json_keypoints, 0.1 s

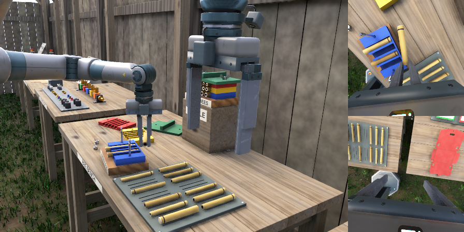R 482 -361 321, 0 0 -100, 0 -100 0, 128. L 610 205 85, 1 0 -100, 90 -44 1, 18. Base. Camera 159 -754 495, 49 82 -28, 86 -51 2
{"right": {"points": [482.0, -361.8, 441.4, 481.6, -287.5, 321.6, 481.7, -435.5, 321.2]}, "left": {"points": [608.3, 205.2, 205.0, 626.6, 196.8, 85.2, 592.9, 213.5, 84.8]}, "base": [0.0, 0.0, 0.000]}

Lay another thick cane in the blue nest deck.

{"right": {"points": [481.7, -361.7, 441.4, 481.6, -287.5, 321.5, 481.7, -435.5, 321.3]}, "left": {"points": [557.1, 251.2, 205.1, 565.2, 238.9, 85.1, 548.9, 263.8, 85.2]}, "base": [0.1, 0.1, 0.000]}
